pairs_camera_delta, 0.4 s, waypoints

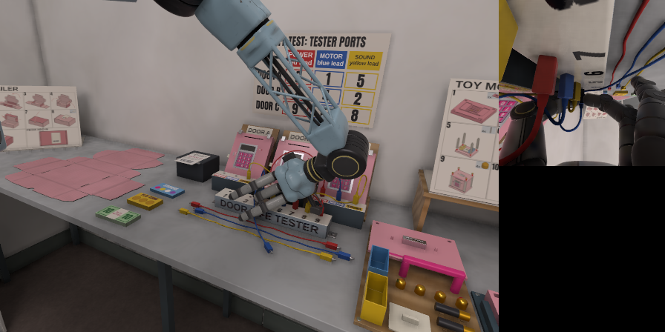R 39 82 792, -62 38 68, -66 21 -72, 5, tips 0 -16 158, 30 95 176, 0 12 160, -30 95 176. Base. Camera 402, 5 -94 -34

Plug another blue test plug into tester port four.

position x=-2 y=+9 z=+3 rotation rx=-1.0 ry=+8.5 rz=+3.5 grip=-5 thumb thumb_x=+0 thumb_y=+16 thumb_z=-10 index index_x=+0 index_y=-1 index_z=+0 middle middle_x=+0 middle_y=-25 middle_z=-17 ring ring_x=+0 ring_y=-1 ring_z=+0 | base forward=+0 left=+0 turn_left=+0.0
